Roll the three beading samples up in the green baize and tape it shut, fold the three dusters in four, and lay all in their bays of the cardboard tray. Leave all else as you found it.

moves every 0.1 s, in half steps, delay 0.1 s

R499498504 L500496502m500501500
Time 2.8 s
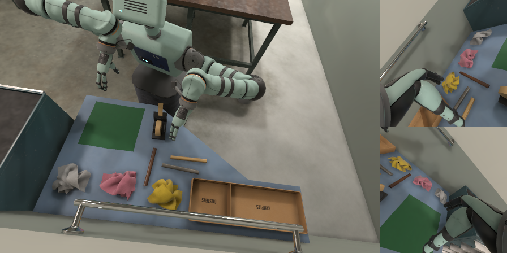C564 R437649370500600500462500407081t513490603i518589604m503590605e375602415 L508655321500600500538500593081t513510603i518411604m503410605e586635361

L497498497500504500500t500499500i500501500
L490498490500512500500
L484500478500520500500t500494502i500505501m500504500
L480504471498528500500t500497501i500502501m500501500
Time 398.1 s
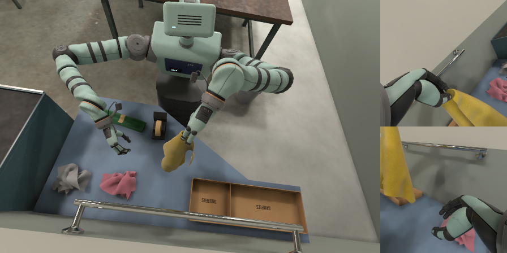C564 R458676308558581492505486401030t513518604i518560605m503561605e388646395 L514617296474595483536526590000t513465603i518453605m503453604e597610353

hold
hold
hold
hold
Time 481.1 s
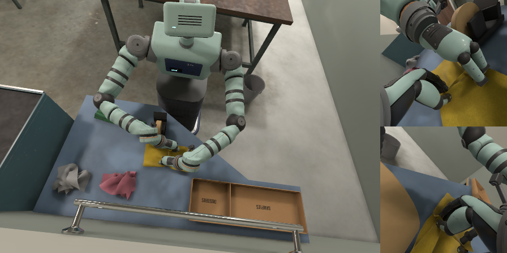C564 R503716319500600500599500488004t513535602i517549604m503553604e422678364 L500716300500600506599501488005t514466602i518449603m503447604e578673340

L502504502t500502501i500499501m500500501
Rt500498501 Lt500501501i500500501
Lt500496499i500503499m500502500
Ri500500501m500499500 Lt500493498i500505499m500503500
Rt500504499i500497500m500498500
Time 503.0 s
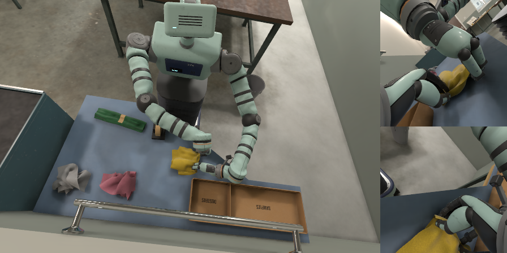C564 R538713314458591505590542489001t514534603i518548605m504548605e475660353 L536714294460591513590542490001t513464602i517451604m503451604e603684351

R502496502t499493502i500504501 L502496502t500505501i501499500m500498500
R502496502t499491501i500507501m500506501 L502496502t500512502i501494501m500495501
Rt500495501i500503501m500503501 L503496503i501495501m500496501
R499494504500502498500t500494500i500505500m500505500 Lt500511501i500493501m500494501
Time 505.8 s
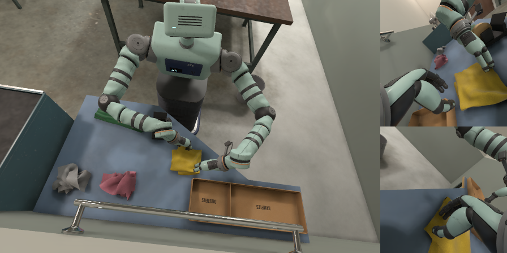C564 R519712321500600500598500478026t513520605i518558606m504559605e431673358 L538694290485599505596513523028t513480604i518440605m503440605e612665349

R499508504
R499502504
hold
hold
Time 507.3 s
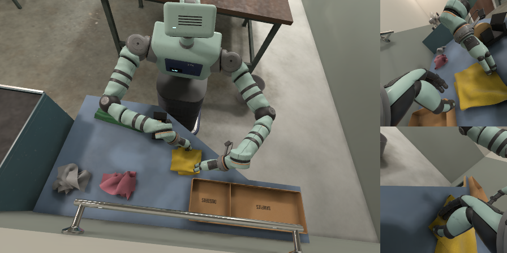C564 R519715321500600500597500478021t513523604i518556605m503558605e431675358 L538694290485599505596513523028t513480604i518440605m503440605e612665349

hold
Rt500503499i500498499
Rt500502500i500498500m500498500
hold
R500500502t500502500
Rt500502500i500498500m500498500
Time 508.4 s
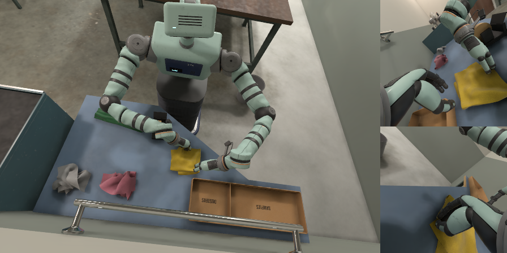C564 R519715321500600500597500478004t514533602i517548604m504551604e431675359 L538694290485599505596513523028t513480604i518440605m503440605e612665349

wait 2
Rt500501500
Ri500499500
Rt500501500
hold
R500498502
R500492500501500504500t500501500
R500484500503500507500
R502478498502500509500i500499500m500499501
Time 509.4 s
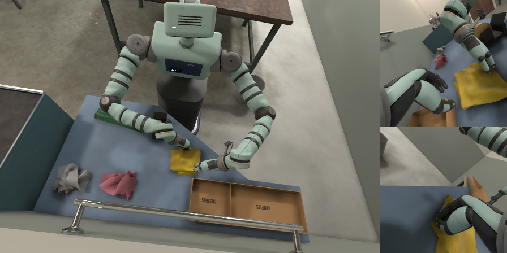C564 R519715321499600500597502478002t513534602i518547604m504550604e432675358 L538694290485599505596513523028t513480604i518440605m503440605e612665349

R505472497501500513500t500501500
R504470493503500515500t500502500i500498500m500499500
R499472487503500515500m500499500
R498476483503500515500t500503499i500497499m500498499
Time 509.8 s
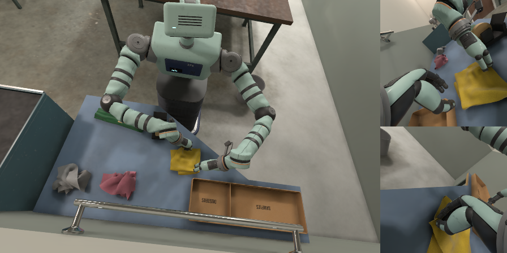C564 R519710320489599503597511478001t513535603i518547604m504550605e436668355 L538694290485599505596513523028t513480604i518440605m503440605e612665349

R499482479503500515500
R497490475502500519500
R495500474503500521500m500499500
R495506485503500521500
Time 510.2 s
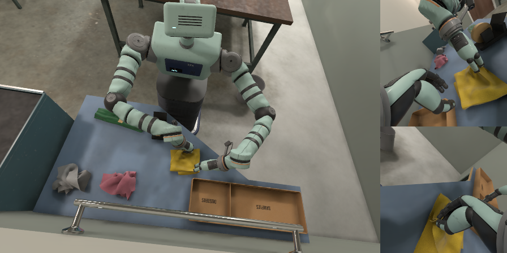C564 R518707315477597505595524478000t513535603i518546604m504548604e443661352 L538694290485599505596513523028t513480604i518440605m503440605e612665349

R495510495504500519500
R493512503503500515500
R493516511502500511500 L497496503
R493516515500500508500
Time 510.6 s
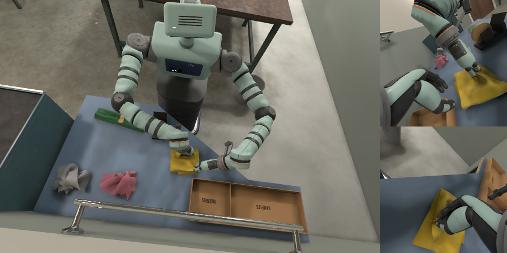C564 R517710313463592509590538480000t513535603i518546604m504548604e450659351 L539694290485599505596513523028t513480604i518440605m503440605e612665349

R495512515499500506500
R498504510
hold
R499498504502500500500
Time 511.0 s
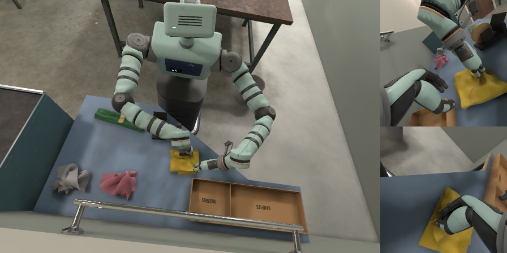C564 R516713315459591509588542480000t513535603i518546604m504548604e450660351 L538694291485599505596513523028t513480604i518440605m503440605e612665349

hold
hold
R498496502
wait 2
Rt500501500i499499500m500501500
Rt500495501i500503501m500503501
R495496503t500492502i500505501m500505501
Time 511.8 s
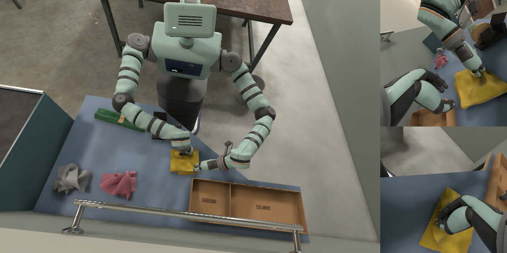C564 R516713315459591510588543480000t513535603i518547604m504548604e451660351 L538694291485599505596513523028t513480604i518440605m503440605e612665349

Rt500492502i500505501
R495496503t500492501i500506500m500505500
R495494503t500497500i500503500m500502500
R493492503499502496500t500495500i500505500m500504500
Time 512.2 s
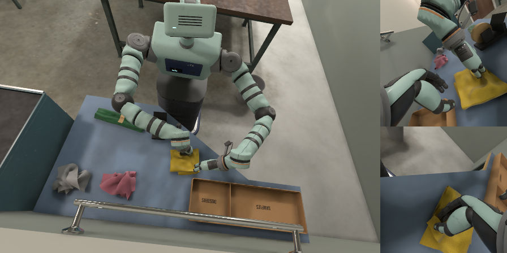C564 R516713315459591510588542480013t513527605i518552605m504553605e450660351 L538694291485599505596513523028t513480604i518440605m503440605e612665349

R493486503498504491500t500498500i500502500m500502500
R489472504497508487500t500496500i500503500m500503500
R485460505496512483500
R482460506494518482500t500498500
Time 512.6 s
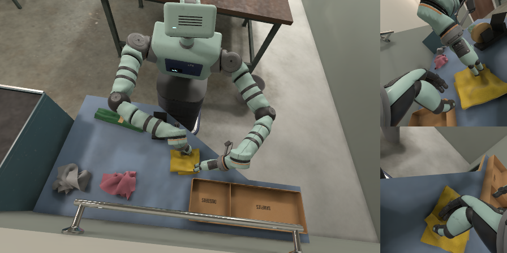C564 R514710315465593510590537476021t513523604i518556605m504556605e445659351 L538694290485599505596513523028t513480604i518440605m503440605e612665349

R483462504492522482500
R484466507491524484500
R484468509493526484500
R481470510493528484500
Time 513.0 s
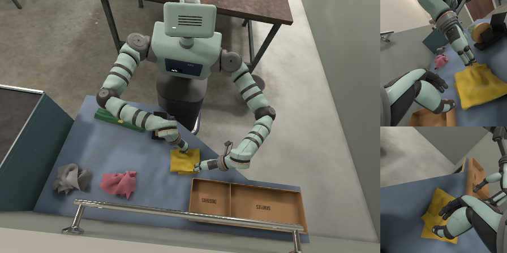C564 R511702316479597508589523460024t513521604i518557605m503557605e434657354 L538694291485599505596513523028t513480604i518440605m503440605e612665349

R481474512493526484500
R483480511494520488500
R488486508497514493500
R495492505499506496500
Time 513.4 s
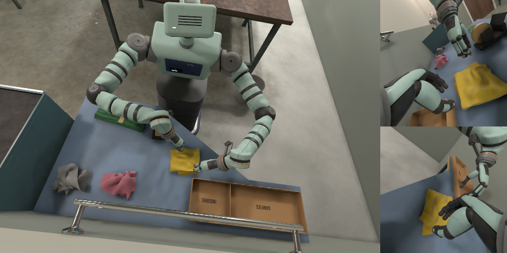C564 R508697318491599505581510443024t513521604i518557605m503557605e425656357 L538694291485599505596513523028t513480604i518440605m503440605e612665349

hold
hold
hold
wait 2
R500498500
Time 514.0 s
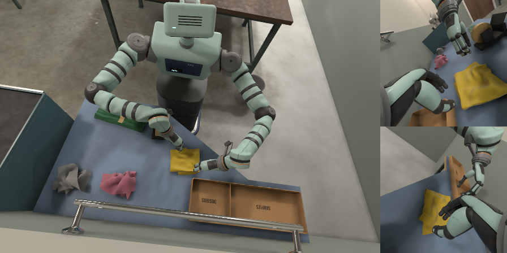C564 R507696318493600505580509440024t513521604i518557605m503557605e424656358 L538694291485599505596513523028t513480604i518440605m503440605e612665349

hold
hold
hold
R487490511498500498500 L480500508498504498500
R473482521 L460504514499510494500i500501500m500501500
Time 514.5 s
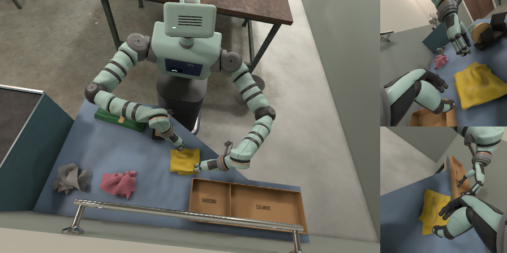C564 R508696318493600505580509440024t513521604i518557605m503557605e424656358 L538694290485599505596513523028t513480604i518440605m503440605e612665349

R459476526497498495500 L444508520498514489500t500497500
R453472528495496493500 L435512526499518487500t500500501
R453474526495496493500 L433514526499518487500t500497500i500501500m500501500
R458476523497496495500 L437518525497518487500t500501500
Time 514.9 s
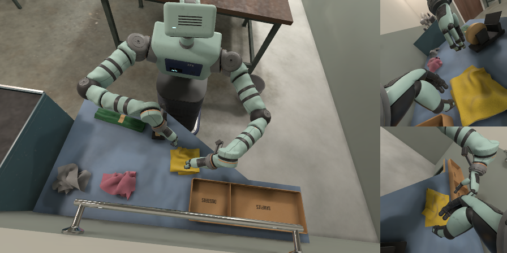C564 R500692323497600502581504441024t513521604i518557605m503557605e414654363 L527697294493600505599507513026t513479604i518441605m503441605e604665345

R461480518498496498500 L443522526497518487500
R466484515498494498500 L447524527496516489500t500501500
R468486513500492498500 L449528528496516489500
R471486512500492500500 L453530526496516489500t500499500m500501500
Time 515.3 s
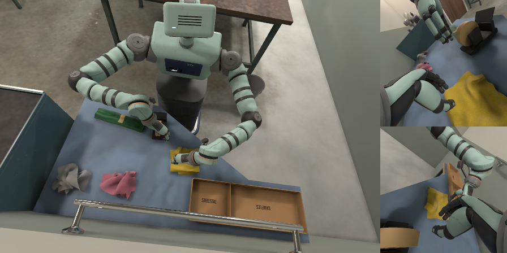C564 R491688327500600500583500444024t513521604i518557605m503557605e405653370 L514703300503600503600497499025t513480604i518442605m503442605e593666341

R478488507500494500500 L467530521496512491500t500496500i500501500
R485492505502494500500 L482528515495510493500t500499500
R491494502500494500500 L492526508t500496500i500502500m500501500
R495494503500496500500 L497526505t500501500i500500501m500499500
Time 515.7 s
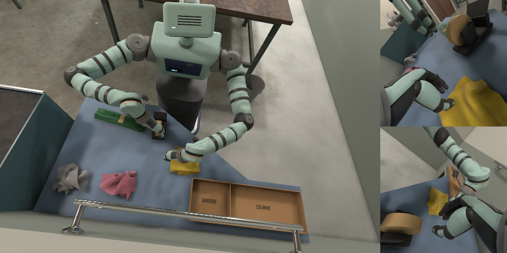C564 R486686328500600500586500449024t513521604i518557605m503557605e401652374 L507710304511599500599489489022t513478604i518443605m503442605e585668340

R497496503500496502500 L501520504m500499500
R500496502 L502510502i500499500
hold
L502498502t500501500
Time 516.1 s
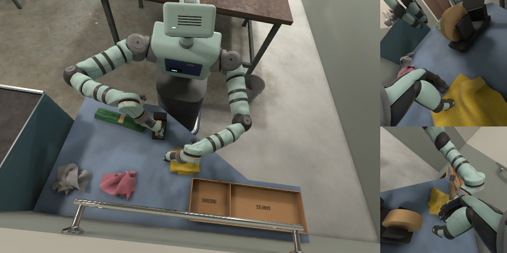C564 R485686328500600500588500452024t513521604i518557605m503557605e401652375 L506715304511599499599489489023t513478604i518443606m503442605e584671340

Lm500501500
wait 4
L504496501
hold
hold
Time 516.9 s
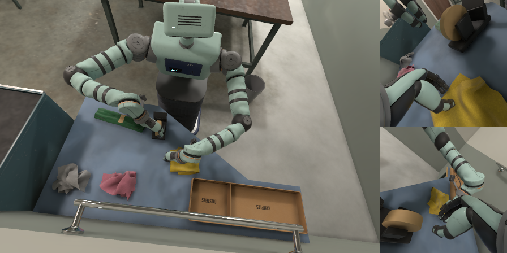C564 R485686328500600500587500452024t513521604i518557605m503557605e401652375 L506715304511599499599489489024t513479604i518442605m503443605e585671340

hold
R502496502 L502498502
L502500502
hold
hold
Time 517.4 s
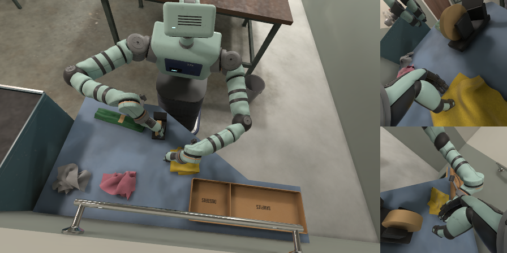C564 R485686328500600500587500452024t513521604i518557605m503557605e401652375 L507715304511599499599489489024t513479604i518442605m503443605e585671340

L500498502
hold
L502500502t500499500i500501500
L503500503t500495499i500503499m500502499
L506500501t501490498i500506499m500503499
L508498502t501490497m500503499
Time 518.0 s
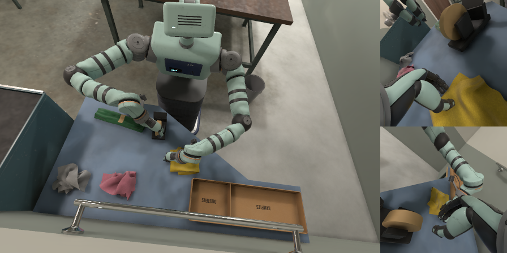C564 R485686328500600500587500452024t513521604i518557605m503557605e401652375 L506716304511599499599489489022t513478604i518443605m503443605e585672340

L508498502i500505499
L510498502t500495499m500502500
L510498502m500502500
L508498502i500502500m500502500
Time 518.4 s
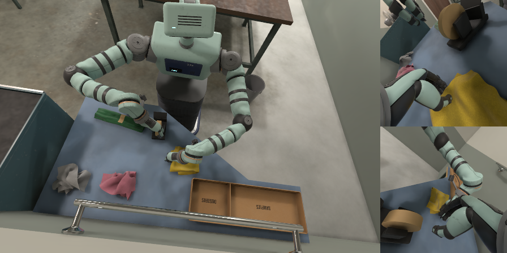C564 R485686328500600500587500452024t513521604i518557605m503557605e401652374 L508716304511599499599489489008t514468602i518449604m503446604e586672341

L506500501t500498500i499503500m500502500
Lm500502500
Lt500498500m500502500
L502500500i500503499m500502500
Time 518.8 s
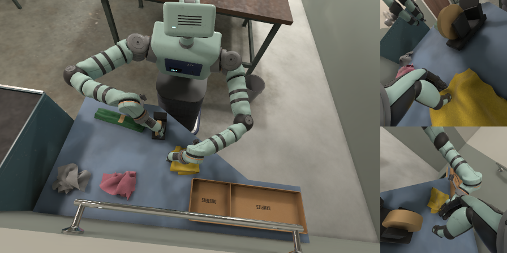C564 R485686328500600500587500452024t513521604i518557605m503557605e401652375 L509716304511599499599489489004t514466602i517451604m503448604e587672341

Lt500498500m500502500
Lt500497499
Li500504499m500502499
hold
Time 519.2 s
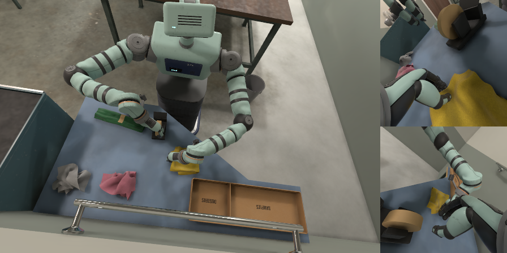C564 R485686328500600500587500452024t513521604i518557605m503557605e401652374 L509716304511599499599489489002t514465602i517451604m503450604e587672341

hold
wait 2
L502496500
L502490500
L504482501500502502500
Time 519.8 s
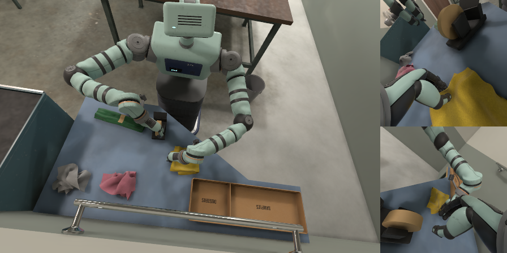C564 R485686328500600500587500452024t513521604i518557605m503557605e401652374 L509716304511599499599489489002t514466602i517452604m503450604e587672341

L508476502
L512472501499500506500
L516470500500500510500
L523468499502500511500
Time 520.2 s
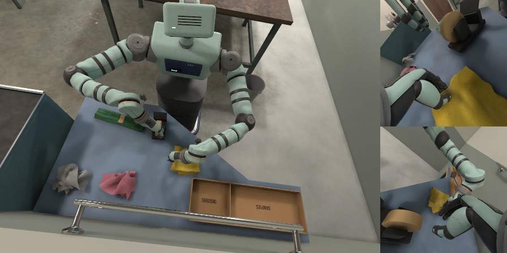C564 R485686328500600500587500452024t513521604i518557605m503557605e401652374 L511712304509600499599491488002t514466602i517452604m503451604e589670341

L527468498502500511500
L525474497502500509500
L519480498
L510488500500500502500
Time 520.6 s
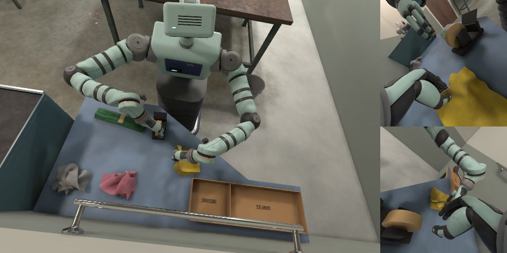C564 R485686328500600500587500452024t513521604i518557605m503557605e401652375 L515705303501600500599499488002t514466602i517452604m503451604e595669342

hold
hold
hold
hold
L510484500
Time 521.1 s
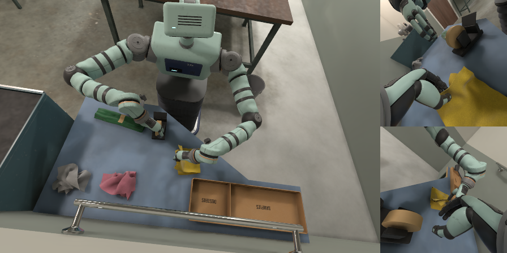C564 R485686328500600500587500452024t513521604i518557605m503557605e401652375 L517704302500600500599500488002t514466602i517452604m503451604e596669342

L521470499502500502500
L531462499501500504500
L541458499501500506500
L548460496501500506500
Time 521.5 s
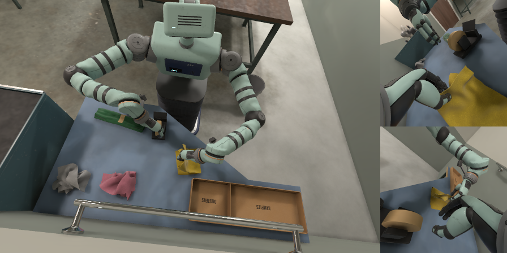C564 R485686328500600500587500452024t513521604i518557605m503557605e401652375 L522698302498600500599502488002t514466602i517452604m503451604e599667343

L550464495501500506500
L554468496502500509500
L557474494502500511500
L559484493502500511500
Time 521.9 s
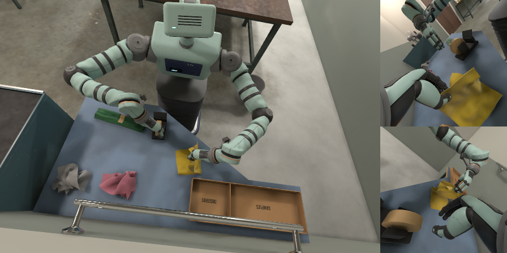C564 R485686328500600500587500452024t513521604i518557605m503557605e401652375 L533691300491600501599509488002t514466602i517452604m503451604e607664346

L557492494501500513500
L554508496501500513500
L554524496503502513500
L552534495503502513500
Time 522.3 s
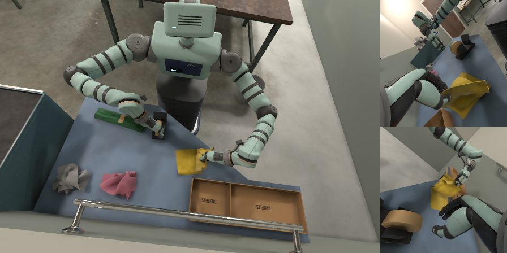C564 R485686328500600500587500452024t513521604i518557605m503557605e401652375 L546691298481598502598519488002t514466602i517452604m503451604e615666351

L548538494501500515500
L546540496501500513500
L546540498502500511500
L542540497501500513500
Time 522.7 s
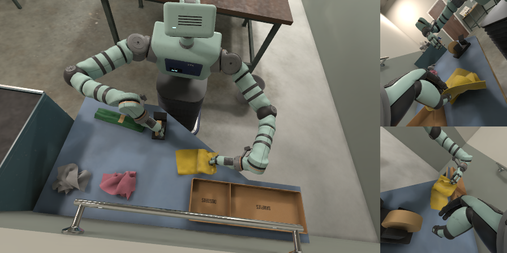C564 R485686328500600500587500452024t513521604i518557605m503557605e401652375 L556701297471596504595529488002t514466602i517452604m503451604e619672356

L538540496502500511500
L529534498500500508500
L518524500501500506500e489524504
L510510502e488518499
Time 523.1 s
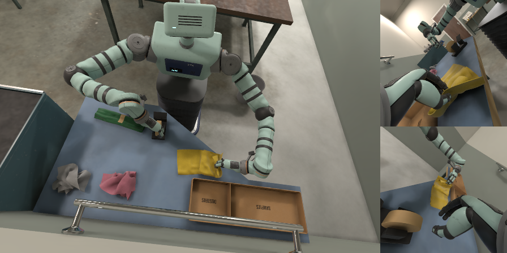C564 R485686328500600500587500452024t513521604i518557605m503557605e401652375 L564709296463593505592537488002t514466602i517452604m503451604e620678358

R500498502
hold
hold
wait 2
L498496502
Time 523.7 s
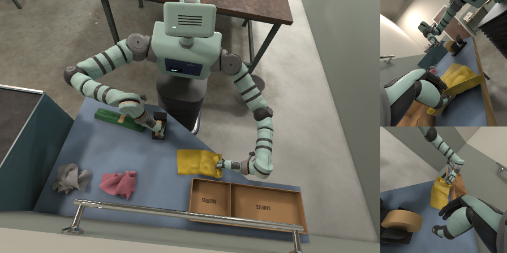C564 R485686328500600500587500452024t513521604i518557605m503557605e401652374 L565710296463593505592538488002t514466602i517452604m503451604e619680359

hold
L498496502
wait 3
L504500501
L509506498
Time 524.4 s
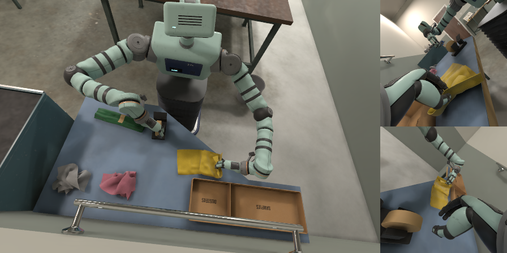C564 R485686328500600500587500452024t513521604i518557605m503557605e401652374 L564710296463593505592538488002t514466602i517452604m503451604e619680358

L513512497e483516494
L515516495e481518494
L513514497
L511508498
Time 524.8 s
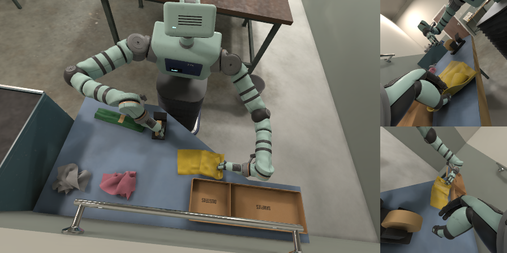C564 R485686328500600500587500452024t513521604i518557605m503557605e401652374 L568714294463593505592538488002t514466602i517452604m503451604e617682358

hold
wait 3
Lt500498500i500503499m500501500
Lt499502501i500501500m500500501
L500496502t499509502i500494501m500495501
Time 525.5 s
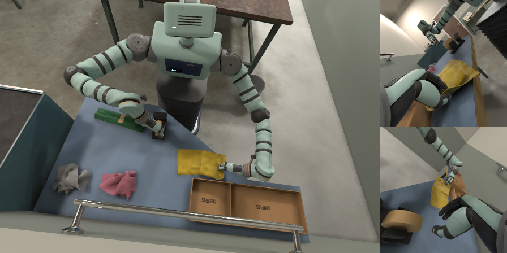C564 R485686328500600500587500452024t513521604i518557605m503557605e401652374 L569715294463593505592538488002t514466602i517452604m503451604e616683358

L502496502t499511502i500492501m500494501
L503496503t500510502i500492501m500493501
L503494503t500508501i500494501m500494501
L502490502t500507500i500496500m500496500
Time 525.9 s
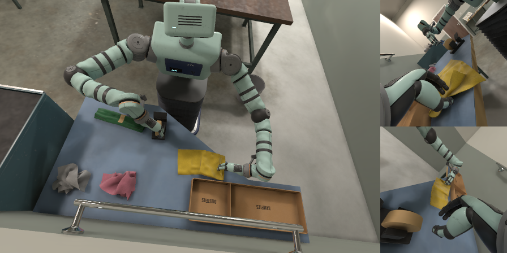C564 R485686328500600500587500452024t513521604i518557605m503557605e401652374 L569715294463593505592538488018t513475604i517444605m503444605e616682358

L500484502t500507500m500497500
L496476501t500503500
L491466504i500499500
L485462505t500499500
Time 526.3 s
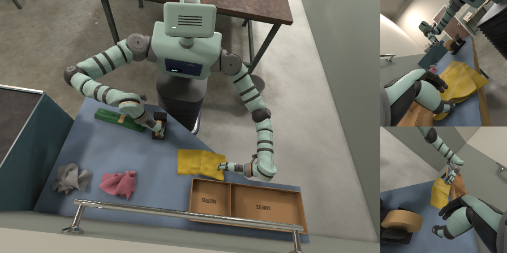C564 R485686328500600500587500452024t513521604i518557605m503557605e401652374 L569711294463593505592537488028t513482604i517441605m503440605e617681358

L481464504
L485472505
hold
hold
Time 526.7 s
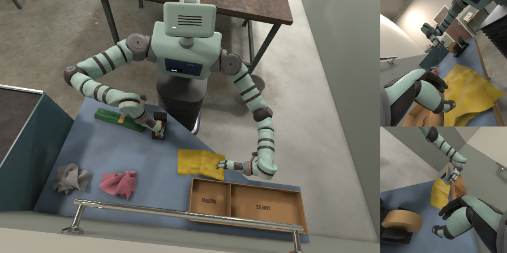C564 R485686328500600500587500452024t513521604i518557605m503557605e401652374 L566705294463593505592537488028t513481604i517441605m503440605e618679357

L500496502
hold
R506496499500496498500 L487492501498498498500
R520498492500490498500 L469486501498498491500
R532500485498484498500 L451482499497498485500m500501500
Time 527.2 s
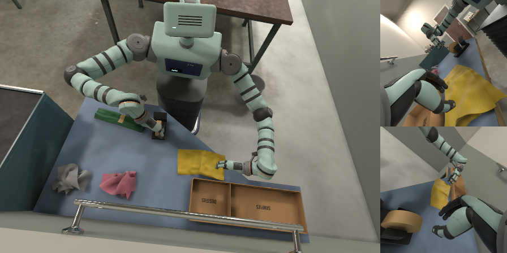C564 R486686328500600500588500453024t513521604i518557605m503557605e402652374 L565704294463593504592537489028t513481604i517441605m503440605e618679357

R544500479499478496500 L431478497498498481500
R548502478497474495500 L421478497499496477500t500498500i500501500
R548504476497474495500 L419482496497496477500t500499500
R548510476497476495500 L416490498497496479500t500498500m500501500
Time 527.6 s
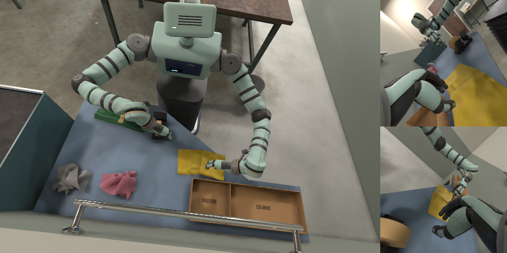C564 R495687323503600500595497468024t513521604i518557605m503557605e410656367 L551701293477597503597523490027t513481604i517441605m503441605e612676352

R549520474495478495500 L413498497499496477500t499500500
R547534474495482495500 L410506498501496478500t500499500
R545550473495484495500 L408512498500496480500t500500501
R541560474495484495500 L414518499500496480500t500499500i500501500
